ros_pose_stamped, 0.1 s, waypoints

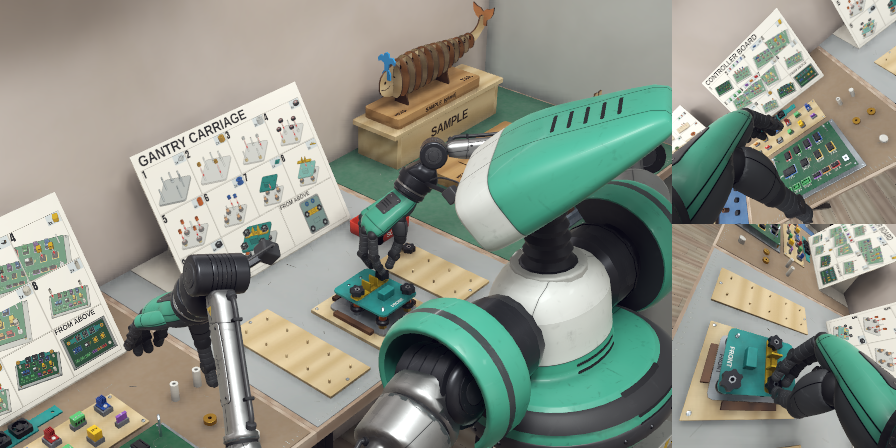R 491 -182 926, 0 -1 -100, 38 93 -1, 4, tips 15 37 124, 24 56 126, 6 57 125, -10 40 66, -21 39 60. L 363 380 1116, 0 0 -100, -100 0 0, 96, tips 15 12 123, 21 -106 124, 4 -106 125, -13 -107 122, -28 -104 102. Base. Camera -592 1088 2065, 58 -61 -53, -73 -68 -1
right_pose: {position: {x: 0.4906, y: -0.1825, z: 0.9258}, orientation: {x: 0.191, y: 0.981, z: -0.006, w: 0.000}}
right_gripper: {position: 0.0045}
right_thumb: {thumb_x: 0.0149, thumb_y: 0.0370, thumb_z: 0.1239}
right_index: {index_x: 0.0235, index_y: 0.0563, index_z: 0.1255}
right_middle: {middle_x: 0.0064, middle_y: 0.0567, middle_z: 0.1253}
right_ring: {ring_x: -0.0100, ring_y: 0.0402, ring_z: 0.0659}
right_little: {little_x: -0.0213, little_y: 0.0388, little_z: 0.0598}
left_pose: {position: {x: 0.3628, y: 0.3798, z: 1.1158}, orientation: {x: -0.707, y: 0.707, z: 0.000, w: 0.000}}
left_gripper: {position: 0.0960}
left_thumb: {thumb_x: 0.0150, thumb_y: 0.0120, thumb_z: 0.1231}
left_index: {index_x: 0.0211, index_y: -0.1057, index_z: 0.1242}
left_middle: {middle_x: 0.0040, middle_y: -0.1062, middle_z: 0.1253}
left_ring: {ring_x: -0.0125, ring_y: -0.1069, ring_z: 0.1215}
left_little: {little_x: -0.0281, little_y: -0.1044, little_z: 0.1022}
base: {forward: 0.0000, left: 0.0000, turn_left: 0.000}

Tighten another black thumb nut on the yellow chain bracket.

right_pose: {position: {x: 0.4918, y: -0.1815, z: 0.9257}, orientation: {x: -0.246, y: 0.969, z: -0.003, w: 0.000}}
right_gripper: {position: 0.0053}
right_thumb: {thumb_x: 0.0143, thumb_y: 0.0371, thumb_z: 0.1243}
right_index: {index_x: 0.0237, index_y: 0.0571, index_z: 0.1255}
right_middle: {middle_x: 0.0065, middle_y: 0.0572, middle_z: 0.1255}
right_ring: {ring_x: -0.0100, ring_y: 0.0403, ring_z: 0.0664}
right_little: {little_x: -0.0206, little_y: 0.0387, little_z: 0.0592}
left_pose: {position: {x: 0.3630, y: 0.3797, z: 1.1156}, orientation: {x: -0.707, y: 0.707, z: 0.000, w: 0.000}}
base: {forward: 0.0004, left: -0.0003, turn_left: 0.000}
